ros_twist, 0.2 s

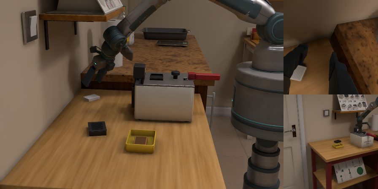R 745 248 61, 50 -26 -82, -32 -94 11, 64. Camera -32 1523 473, 38 -87 -31, -91 -41 2

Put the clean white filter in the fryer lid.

twist: {linear: {x: -0.027, y: 0.064, z: 0.001}, angular: {x: -0.02, y: -0.06, z: -0.05}}
gripper: {position: 0.072}
